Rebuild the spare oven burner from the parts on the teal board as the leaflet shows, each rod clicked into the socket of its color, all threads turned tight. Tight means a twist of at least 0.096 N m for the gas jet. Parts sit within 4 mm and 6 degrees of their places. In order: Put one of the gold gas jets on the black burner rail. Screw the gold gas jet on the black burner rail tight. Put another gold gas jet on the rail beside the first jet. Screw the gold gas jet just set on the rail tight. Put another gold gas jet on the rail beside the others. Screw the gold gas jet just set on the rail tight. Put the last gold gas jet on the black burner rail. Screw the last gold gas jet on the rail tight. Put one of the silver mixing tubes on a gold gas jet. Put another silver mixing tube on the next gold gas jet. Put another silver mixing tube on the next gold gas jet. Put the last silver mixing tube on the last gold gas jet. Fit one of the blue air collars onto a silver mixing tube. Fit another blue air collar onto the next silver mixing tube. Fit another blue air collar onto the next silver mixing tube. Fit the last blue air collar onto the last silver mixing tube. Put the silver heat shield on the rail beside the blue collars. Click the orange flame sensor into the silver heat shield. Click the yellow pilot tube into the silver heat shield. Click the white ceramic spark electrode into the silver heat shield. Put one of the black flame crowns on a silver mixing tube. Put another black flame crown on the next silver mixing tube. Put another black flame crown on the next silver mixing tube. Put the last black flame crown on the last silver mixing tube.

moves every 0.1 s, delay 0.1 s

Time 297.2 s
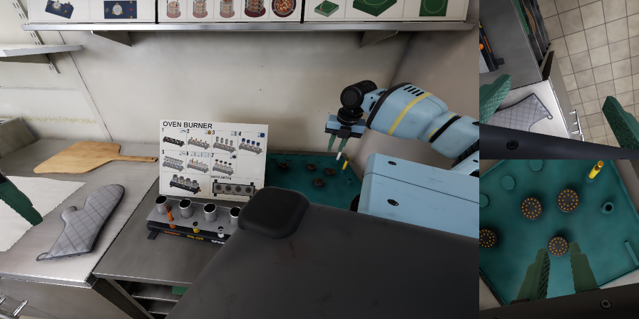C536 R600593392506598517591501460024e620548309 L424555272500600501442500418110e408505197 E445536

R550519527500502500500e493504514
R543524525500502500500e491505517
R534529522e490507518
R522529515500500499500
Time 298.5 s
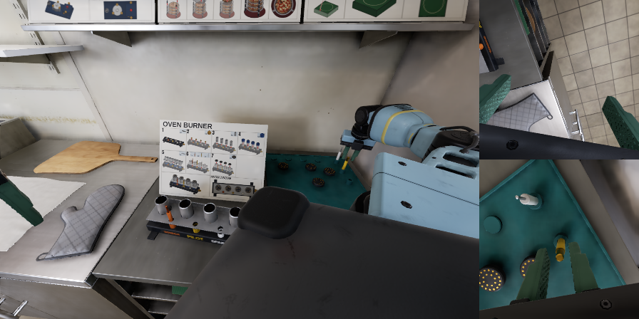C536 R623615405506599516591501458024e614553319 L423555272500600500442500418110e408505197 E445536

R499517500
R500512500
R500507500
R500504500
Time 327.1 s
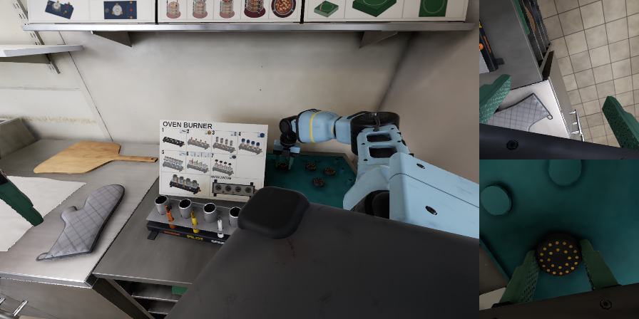C536 R554632411499600500597501474049e587553345 L423555272500600500442500418110e408505197 E445536

R500476496
R501466485
R502461474
R501463461
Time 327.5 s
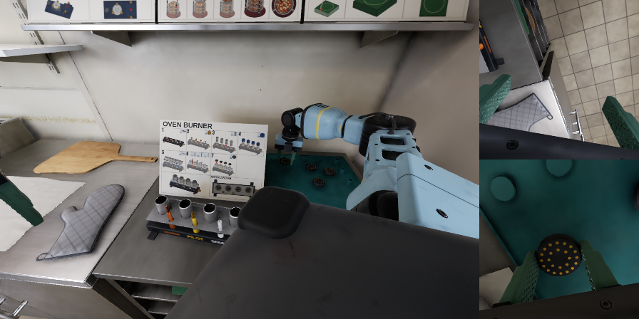C536 R555618405499600501597501474049e596554339 L423555272500600500442500418110e408505197 E445536

R498467450499499500500
R492472444e527512473
R485477441499499500500e520511477
R477482442499499500500e513508485
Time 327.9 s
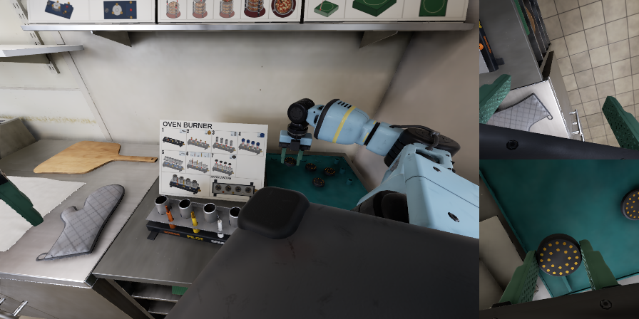C536 R552605382499600502597501475049e608559328 L424555272500600500442500418110e408505197 E445536

R470485444499498500500e505503493
R464488448e497498503
R459492450498499500500e490495512
R454492453e482491521
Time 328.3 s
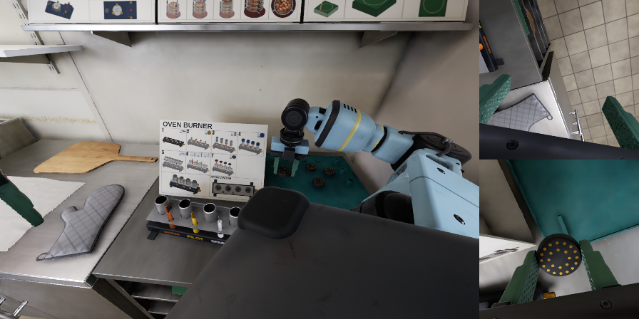C536 R537600359500600502597501477049e607559328 L423555272500600500442500418110e408505197 E445536

R452493456499498500500e474488528
R449493457
R449494459
R453497463499499501500
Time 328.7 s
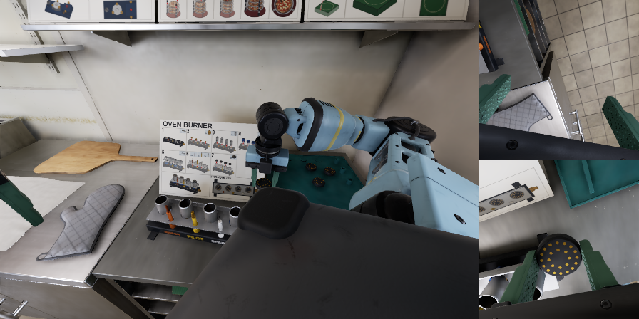C536 R516597341500600502598501478049e593552342 L424555272500600500442500418110e408505197 E445536

R458502467
R467508473498499500500
R475512480e468490514
R485514488
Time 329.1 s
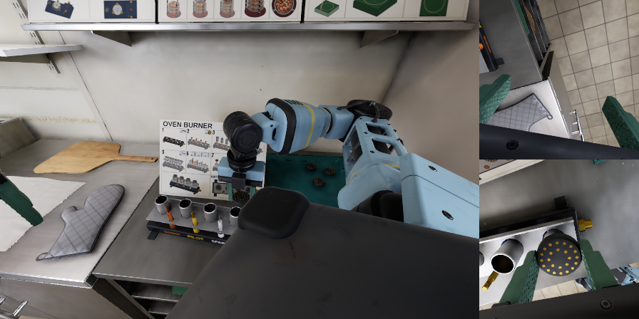C536 R502600330500600501598500480049e576546351 L424555272500600500442500418110e408505197 E445536

R493512494
R499508497
hold
R500500500
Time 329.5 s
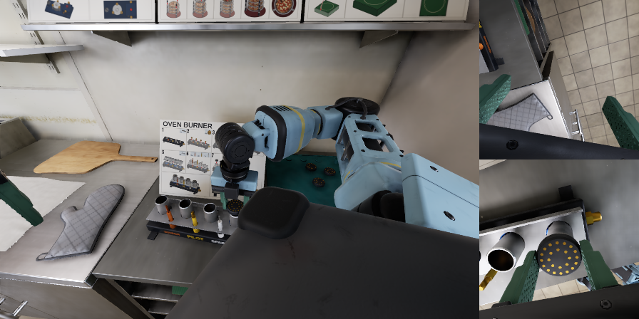C536 R500603328499600500598501480049e574546352 L424555272500600500442500418110e408505197 E445536

hold
hold
R500501500
R501502500
R501504500
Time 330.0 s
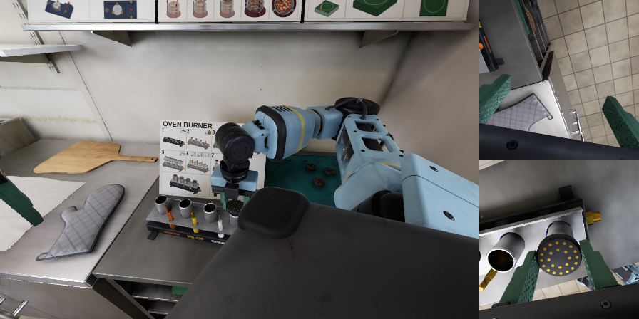C536 R500604329499600500598501480049e574547352 L424555272500600500442500418110e408505197 E445536

R500505499
R500505500
R500505500
R500505500
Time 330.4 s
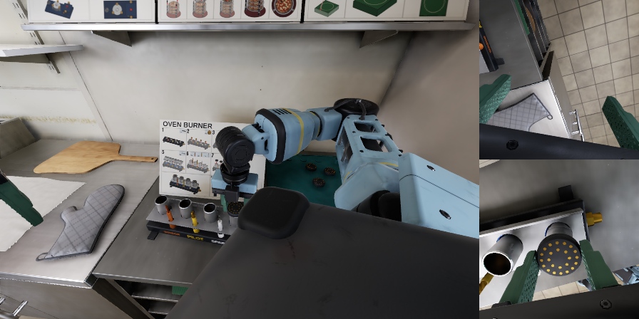C536 R500606328500600500598501480049e574547352 L424555272500600500442500418110e408505197 E445536

R500504500
hold
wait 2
R500500500
hold
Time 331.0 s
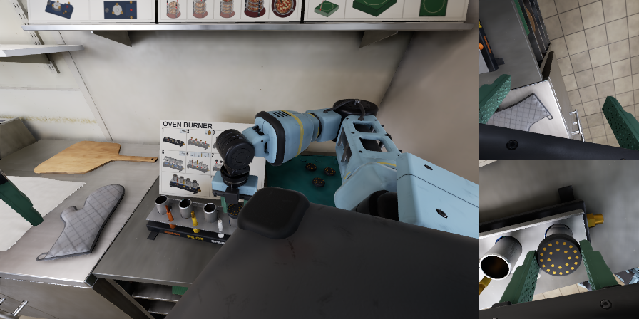C536 R500607328499600500598501480049e574547352 L424555272500600500442500418110e408505197 E445536

hold
L500500500
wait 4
R500500500500500500511
hold
hold
hold
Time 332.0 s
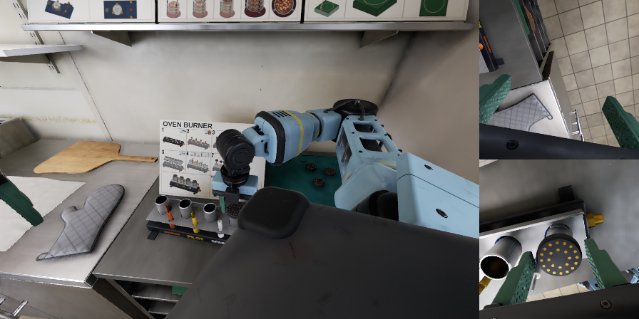C536 R500607328499600500598501480060e574547352 L424555272500600500442500418110e408505197 E445536

R500498500
R500489500
R502480501
R508477505
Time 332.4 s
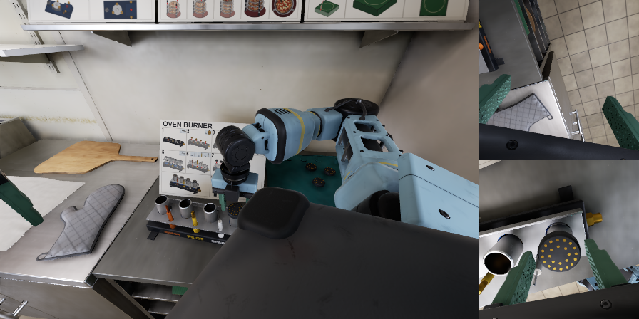C536 R500603329499600500598501480060e574547351 L424555272500600500442500418110e408505197 E445536

R518479511
R532485520
R544492528500501500503
R549499531
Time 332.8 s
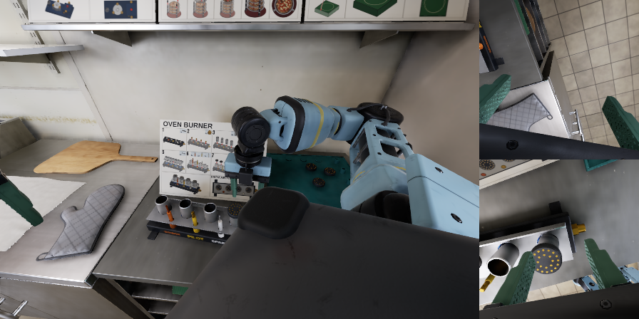C536 R513596337499600500598501479062e590551344 L424555272500600501442500418110e408505197 E445536

R550504532e545521466
R550506531501501499500e540521465
R551507532e534519464
R551508532500501500500e529510465
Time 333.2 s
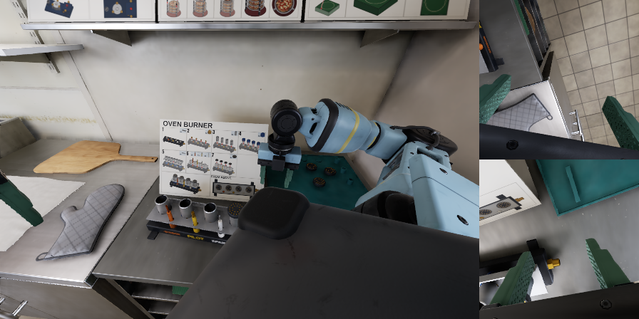C536 R535598350499600501598501478063e608559328 L424555272500600501442500418110e408505197 E445536

R551509532500502499500e523502470
R550509533e519500474
R549510532501501500500e514502478
R550514532e510505482
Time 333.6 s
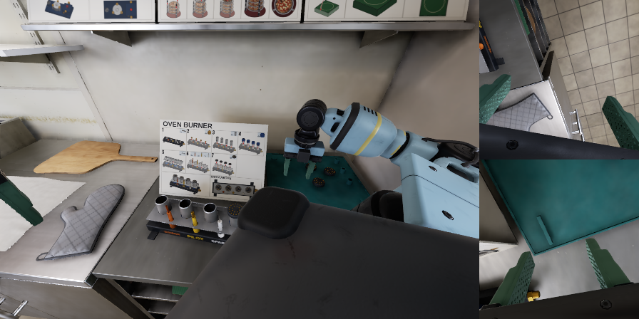C536 R557602364499600500597501476063e616561316 L423555272500600501442500418110e408505197 E445536

R549517531501501499500e507502487
R546520530e504502492
R543524528501501499500e502502496
R536529524e500503499
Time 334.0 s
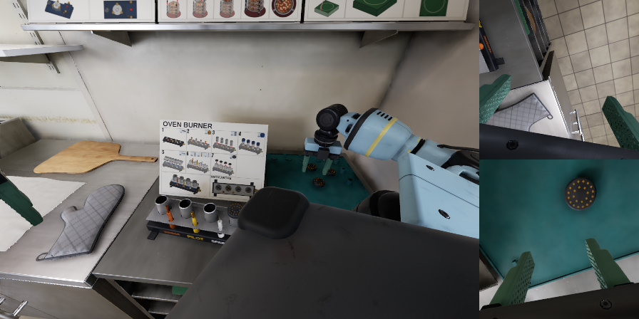C536 R578611377499600500597501475063e618562312 L423555272500600500442500418110e407505197 E445536

R527530519501501500500
R517529512
R510526507
R505521504
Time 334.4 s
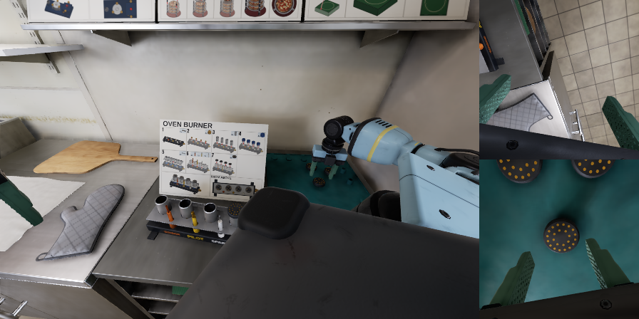C536 R586623383499600500596501474063e618563312 L424555272500600501442500418110e408505197 E445536

R502514502
R500507501
hold
hold
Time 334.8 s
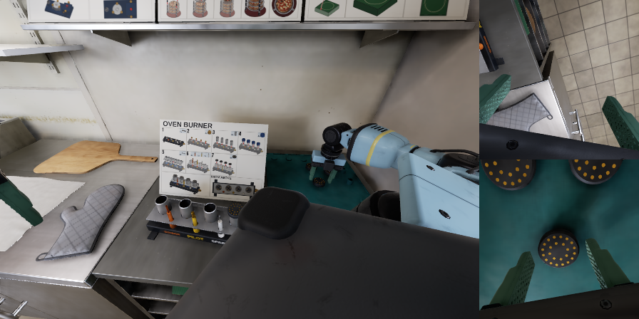C536 R587627383499600501596501474063e618563312 L424555272500600501442500418110e408505197 E445536

hold
R499502500
R499504500
R499508500e499503501
R500510500e499506500
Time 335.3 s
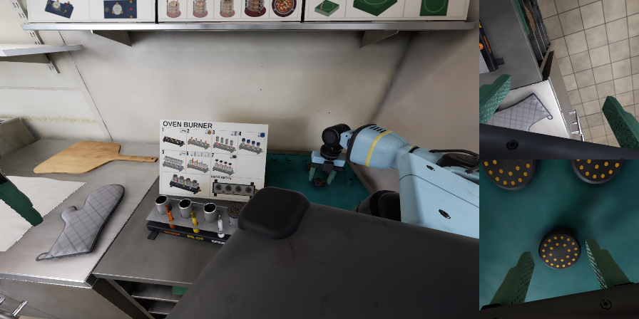C536 R586629383499600501596501474063e618563313 L424555272500600500442500418110e408505197 E445536

R500507500
R500504500
R500502500
hold
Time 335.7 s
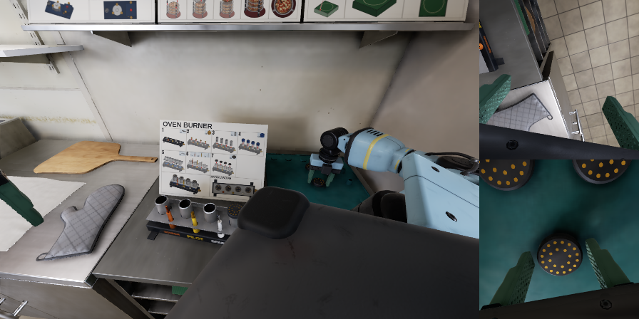C536 R586632383499600501596501474063e617565313 L423555272500600500442500418110e407505197 E445536

R500500500500500500460
R500500500500500500460
R500500500500500500460
R500500500500500500460
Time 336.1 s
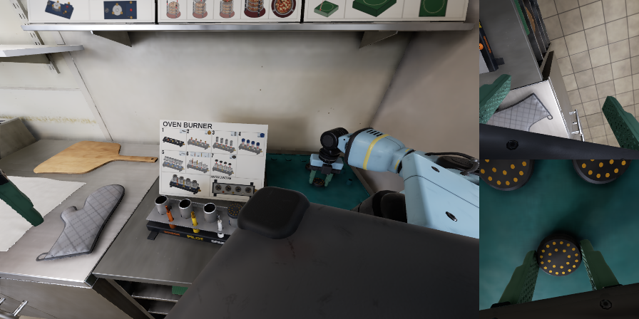C536 R586632383499600501596501474049e617565313 L423555272500600500442500418110e407505197 E445536

R500500500500500500490
R500500500500500500490
R500500500500500500490
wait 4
R499489499
R496476498
R488465495
R479460490e501497499
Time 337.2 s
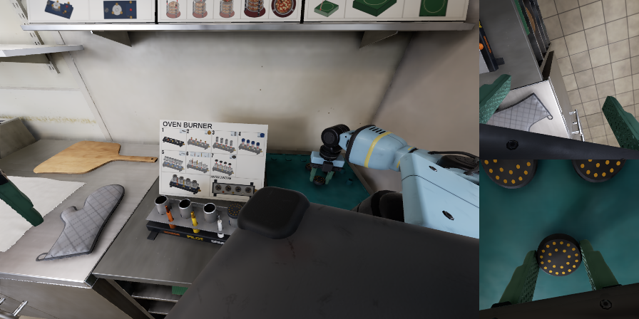C536 R585625383499600501596501474049e618563312 L423555272500600500442500418110e407505197 E445536

R467461484499499500500
R456465479
R449472476e494495512
R445478474500499500500e490498517
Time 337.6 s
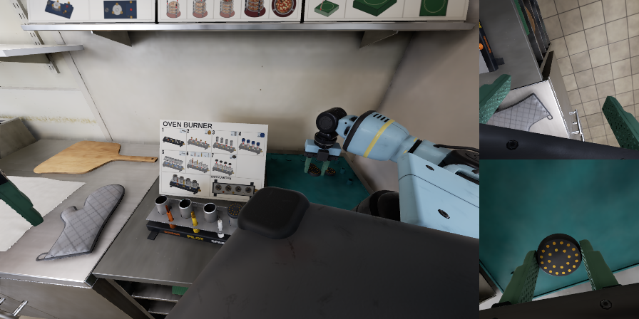C536 R570608375499600501597501475049e617561315 L424555272500600500442500418110e408505197 E445536

R443482473e486497522
R443486473499499500500e482494527
R443489472499498500500e478492530
R442491472e475489532
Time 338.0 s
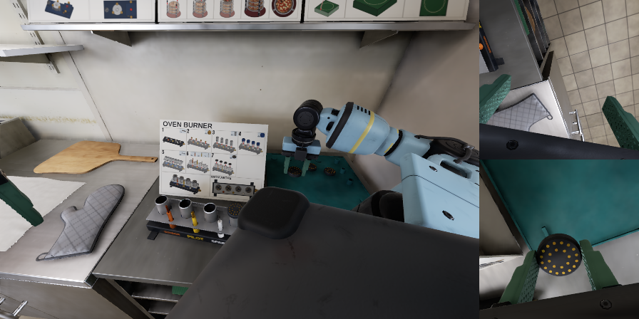C536 R545601363500600501597500476049e609558326 L424555272500600500442500418110e408505197 E445536

R442493472499499501500e470488534
R442492473
R442493472500499500500
R441494472
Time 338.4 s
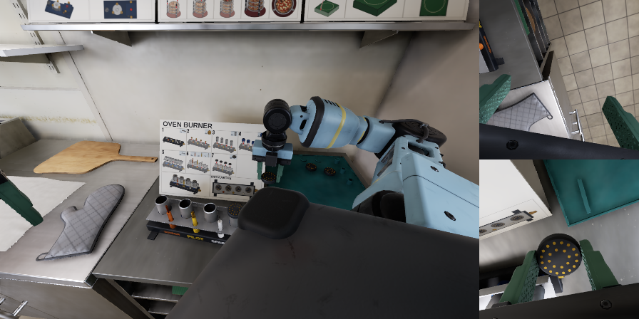C536 R520598351500600501597500478049e593552341 L424555272500600500442500418110e408505197 E445536

R442494472500499501500
R443495472499499501500
R448499475e444483520
R454503478
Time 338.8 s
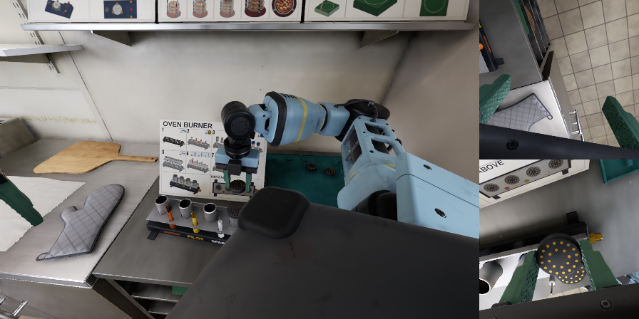C536 R496596339500600501598500479049e568545353 L424555272500600500442500418110e408505197 E445536

R464508483500499501500
R474514488
R485515494
R494513498
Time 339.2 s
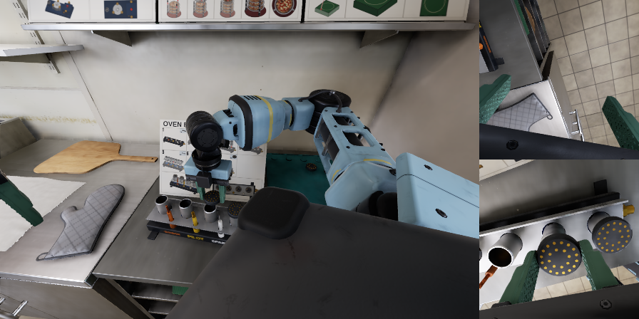C536 R481600332500600500598501480049e554543356 L424555272500600500442500418110e408505197 E445536

R499508499
hold
hold
hold
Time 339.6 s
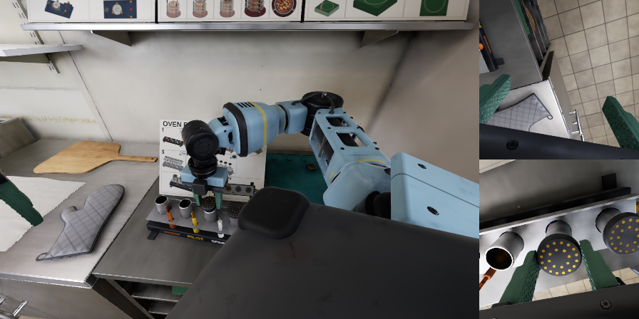C536 R481603332499600500598501480049e554544356 L424555272500600500442500418110e408505197 E445536

R500500501
R500501501
R500502501
R500504500
R500505500
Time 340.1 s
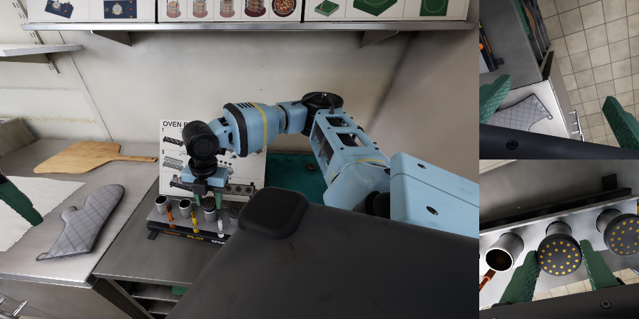C536 R481604332499600500598501480049e554545356 L424555272500600500442500418110e408505197 E445536

R500505500
R500505500
R500505500
R500503500
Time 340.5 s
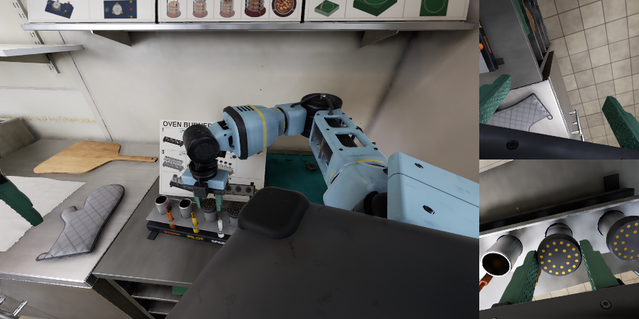C536 R481606332499600500598501480049e554546356 L424555272500600500442500418110e408505197 E445536

hold
hold
R500501500500500500511
hold
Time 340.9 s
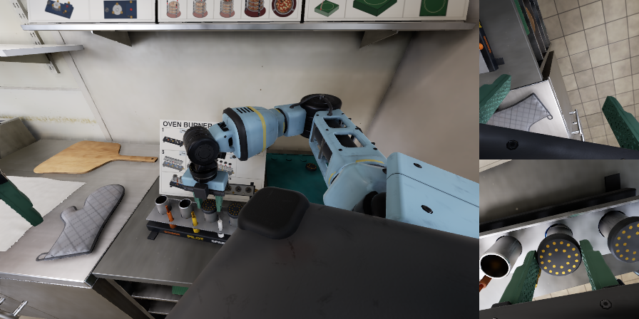C536 R480607332499600501598501480056e554546356 L424555272500600500442500418110e408505197 E445536

hold
hold
R500494500
R500483500
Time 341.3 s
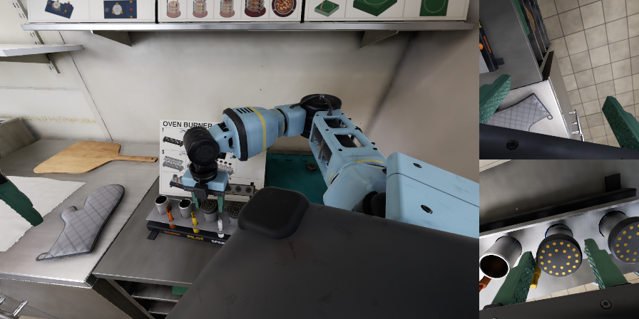C536 R481606332499600501598501480060e554545356 L424555272500600500442500418110e408505197 E445536

R505476502
R514474506
R527477512
R542483518
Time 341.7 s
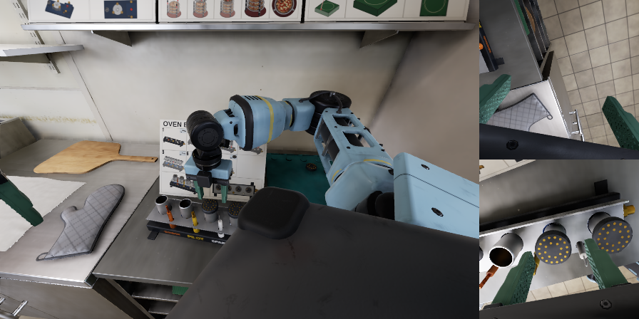C536 R487596335499600501598501480060e562544355 L424555272500600501442500418110e408505197 E445536

R552492522500501499500
R556498525
R556503526500501500500
R556505527500501500500
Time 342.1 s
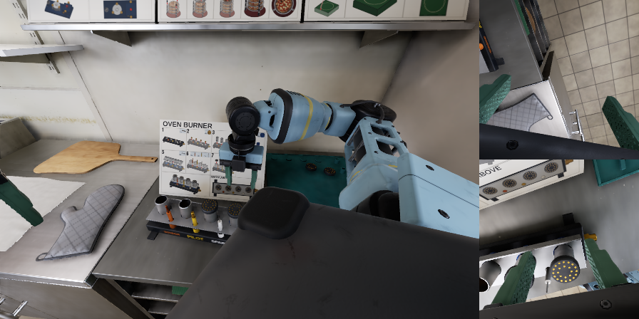C536 R510594345499600501598501479060e587550345 L424555272500600501442500418110e408505197 E445536

R555506527e547518468
R554506529500501499500e540519468
R554506530500501499503e534517468
R552505532501501500500e526511471
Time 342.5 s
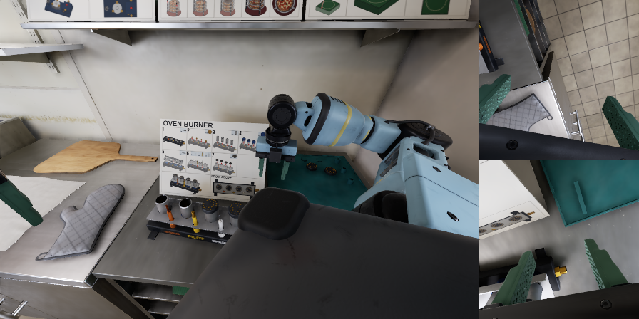C536 R535596358499600500597501478061e606557330 L424554272500600501442500418110e408505197 E445536

R552507534e519510476
R550507535500501499500
R548506537
R547508540501501499500e506501492
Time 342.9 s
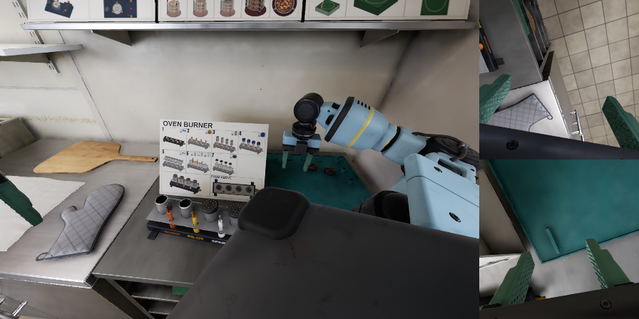C536 R557599373499600500597501476063e613559321 L424554272500600501442500418110e408505197 E445536

R544511542e500501500
R542514544501501500500e496499506
R539518545e492496512
R534522546501501499500e487494518
